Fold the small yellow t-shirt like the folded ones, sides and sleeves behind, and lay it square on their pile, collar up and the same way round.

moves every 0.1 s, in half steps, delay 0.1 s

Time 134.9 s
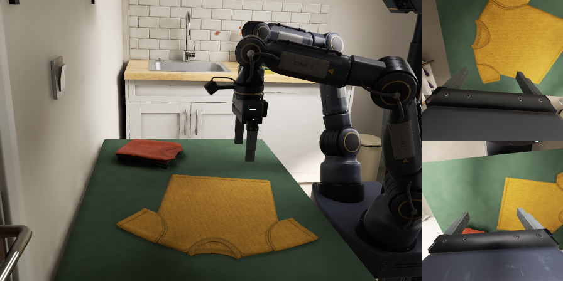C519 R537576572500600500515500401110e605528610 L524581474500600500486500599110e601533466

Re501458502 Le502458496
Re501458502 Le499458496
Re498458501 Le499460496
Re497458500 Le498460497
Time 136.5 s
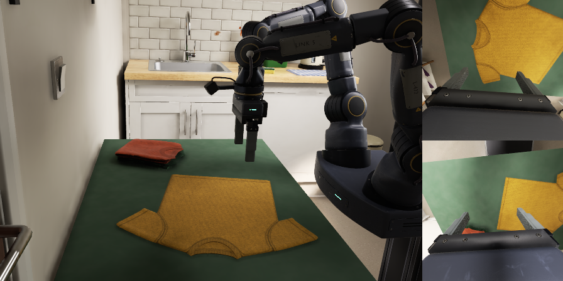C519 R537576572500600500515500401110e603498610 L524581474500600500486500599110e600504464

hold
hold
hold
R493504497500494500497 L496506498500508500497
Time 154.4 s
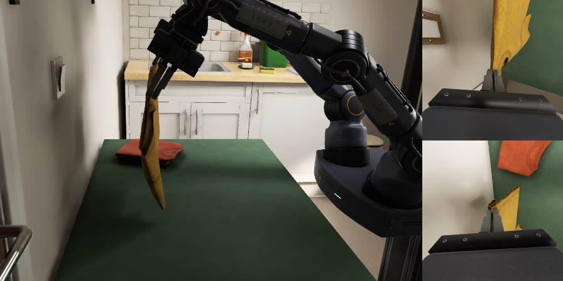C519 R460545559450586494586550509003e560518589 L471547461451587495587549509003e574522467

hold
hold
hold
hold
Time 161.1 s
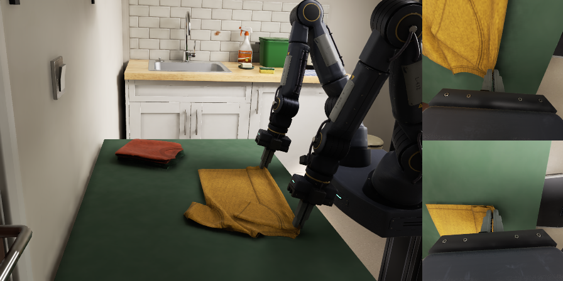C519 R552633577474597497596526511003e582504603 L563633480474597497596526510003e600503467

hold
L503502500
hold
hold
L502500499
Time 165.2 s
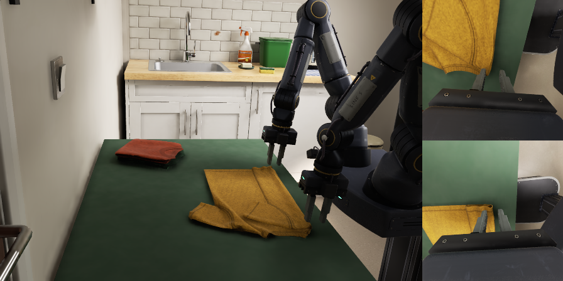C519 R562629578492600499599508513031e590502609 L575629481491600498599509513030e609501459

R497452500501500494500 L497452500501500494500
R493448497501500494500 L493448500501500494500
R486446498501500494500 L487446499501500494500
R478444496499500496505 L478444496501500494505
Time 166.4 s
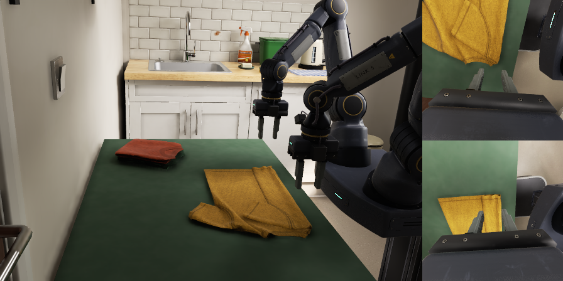C519 R554605577500600499599500513040e604498614 L567605480500600500599500513039e624499457

R463500496502500499497 L446500511
R448502495 L425502516
R442504494 L415502518
R441506493 L411504519
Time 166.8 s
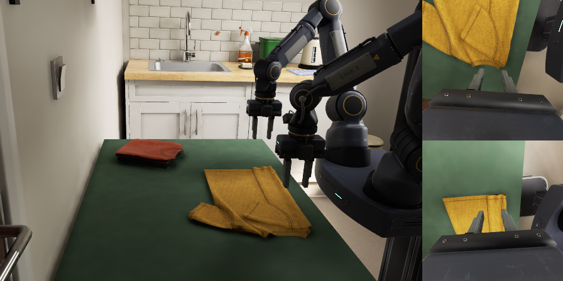C519 R547606576501600500599499513040e598500613 L557606482500600500599500513039e615500457

R440506491 L409504517
R437510490500500500497 L408506518
R435512492501500502496 L409508517
R437514493 L411512516
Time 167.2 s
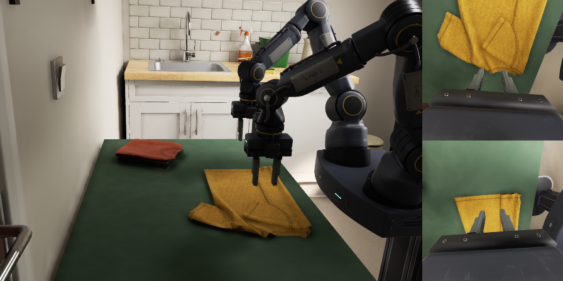C519 R534607574501600500599499513034e587503610 L538607485500600500599500513039e598506459

R441514493 L414514514500500500497
R447518494 L423514512
R451520493500500500496 L429516511
R457524494 L438522509
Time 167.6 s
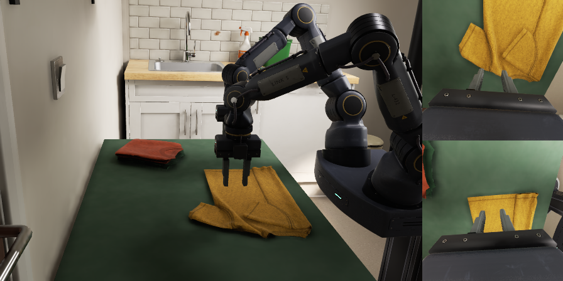C519 R522611573501600501599499513033e576508608 L520610489501600500599499513037e584514463

R461528496 L446528506
R463536496 L450536506
R468540496 L456544504
R473540497 L462546502
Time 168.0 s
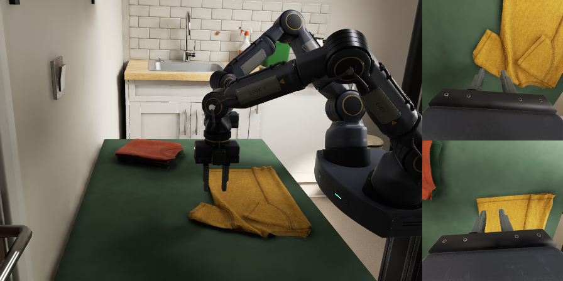C519 R513617572501600501599499513029e568514605 L507616490501600500599499513036e574523466

R479538498498500501497 L470544502
R482536498 L477540502
R486532498 L484536502
R494518499 L490520500
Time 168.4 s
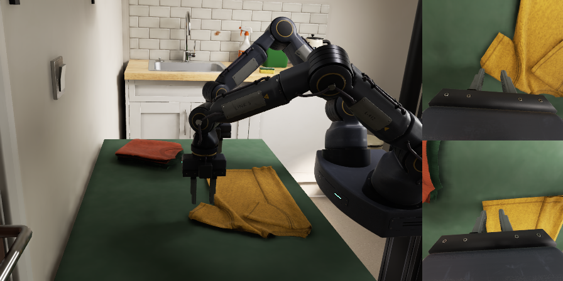C519 R507626571501600500599499513026e561520604 L500625491501600500599499513036e567531469

R500506500501500502500
L503498500
hold
hold
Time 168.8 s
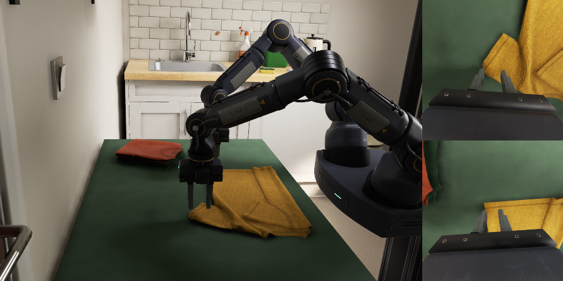C519 R506628571500600500599500513026e559521603 L499628491500600500599500513036e565533469

hold
hold
hold
R502496499 L502496499
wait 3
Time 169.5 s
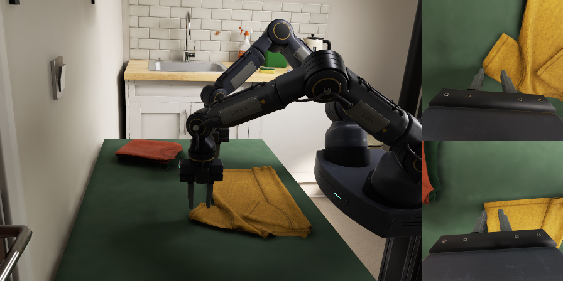C519 R506628571500600500599500513026e560521603 L499628491500600500599500513036e565533469

hold
R500504500 L503504500
R500508500 L503508500
R501510502 L504512499
R503510500 L503510498
R503510500 L503510498
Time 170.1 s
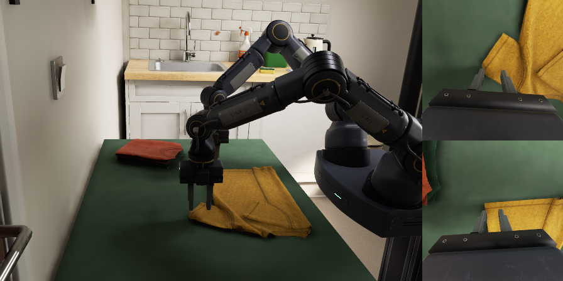C519 R506629571500600500599500513026e559522603 L499629491500600500599500513036e565534469

R502510499 L503510500
R500510500 L503510500
R501512502 L504510499
R501510502 L503510498
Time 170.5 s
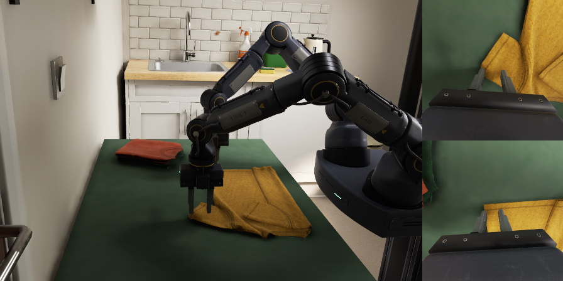C519 R506632571500600500599500513026e558523603 L499632491500600500599500513036e564534469

R503510500 L504512499
R502510499 L502510499
R502512499 L503510500
R500510500 L502510499501498502500
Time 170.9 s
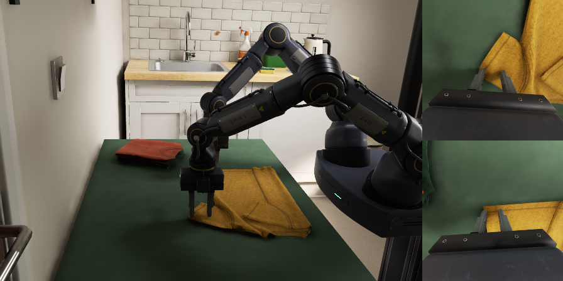C519 R506634571500600500599500513026e557524602 L500634491500600500599500513036e564535469

hold
hold
R503498500 L503498500
hold
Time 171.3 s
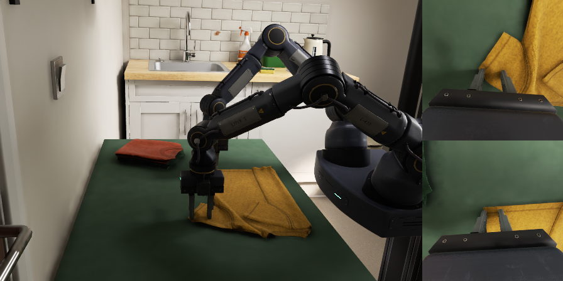C519 R506636571500600500599500513026e556525602 L500636490500600500599500514036e564536469

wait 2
R502502499 L502502499
R502504499 L502504499
R502506499 L502506499
R503506500 L502508499
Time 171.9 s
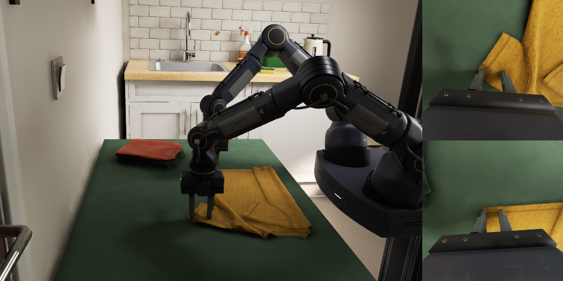C519 R506636571500600500599500513026e556525602 L500636491500600500599500514036e563536469

hold
hold
R502506499 L502506499
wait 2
L503506500499500498495
hold
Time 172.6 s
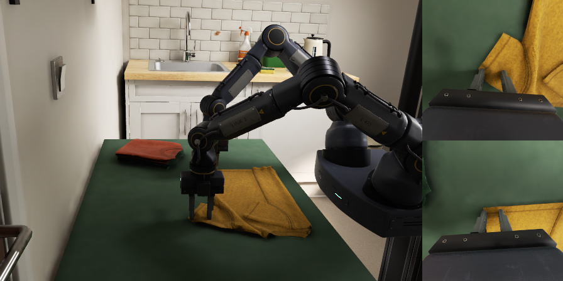C519 R506636571500600501599500513026e555525602 L500636491499600500599501513036e563536469

hold
hold
R503504500 L504506499
hold
L504506499500500500496
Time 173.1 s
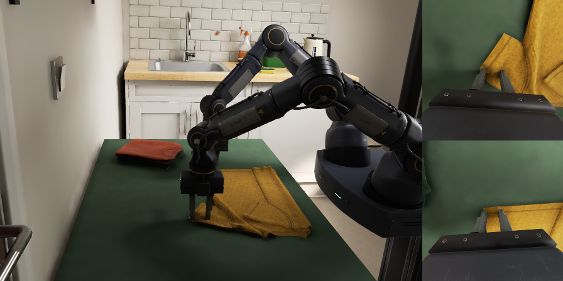C519 R506636571500600501599500513026e556525602 L500636491499600500599501514032e563537469

hold
hold
L504504499
R503506500500500500496 L504506499500502497495
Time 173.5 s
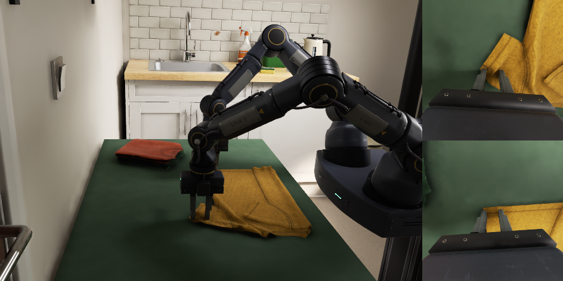C519 R506636571500600500599500513026e556525602 L500636491499600500599501514028e563536469

R504506499
R507506500500500500490 L504506499500500500495
hold
R508504501500500500497 L504506499499500498495
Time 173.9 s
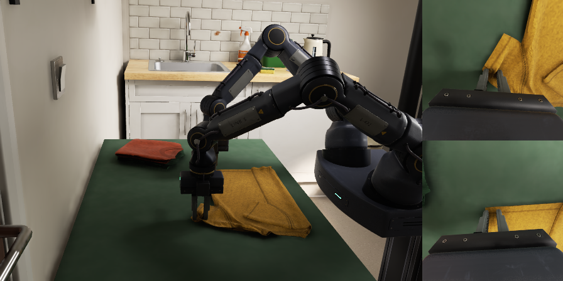C519 R506636571500600501599500513016e556525602 L499636491499600500599501513019e563536469

R508506501
R508506501500500500497 L504506499500500497496
R510506500
R510506500499500498496 L504506499500500500496
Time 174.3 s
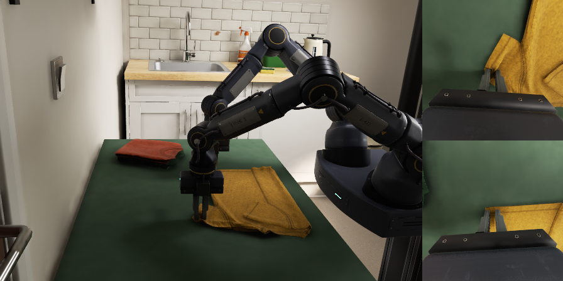C519 R507636571500600500599500513011e556525602 L499636491499600500599501513011e563536469

R511506502
R510506503500500500495 L504508499499500498495
L504506499
R508506501
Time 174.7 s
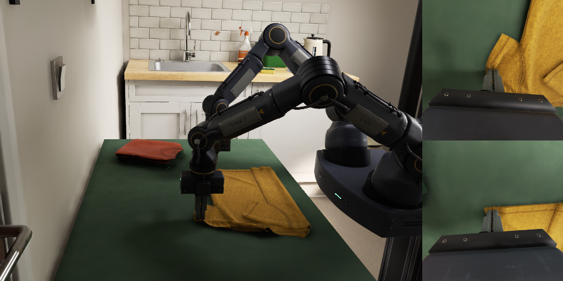C519 R508636572499600500599501513001e557524603 L500636491499600500599501513002e563536469

hold
L504506499500500500500
hold
hold
hold
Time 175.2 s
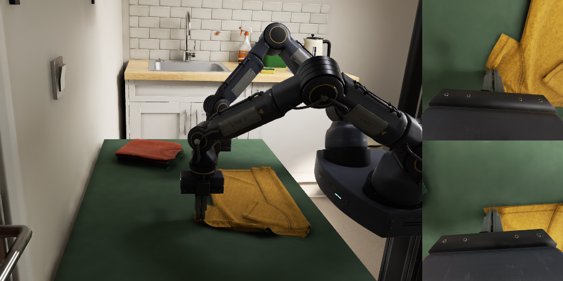C519 R508636572499600500599501513001e557524603 L500636491499600500599501513002e563536469

R507500500 L504492499
R507494500 L504480499500500500500
R507490500498500501500 L507466500
R506486501 L510460500500500503500
R506482501500498503500 L510454500
